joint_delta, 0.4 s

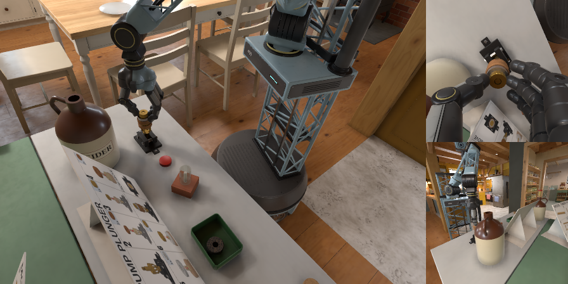R joints -46 41 -47 113 44 45 173, 652 101 160, 0 0 -100, -94 34 1, 25, tips 0 -24 177, 30 30 178, 0 25 179, -30 31 178. Torso joints 486. Camera 710 849 767, -29 -63 -72, -94 34 7

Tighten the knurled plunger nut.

R439554406502589553498486t500515494i500500500m500484495r500499500
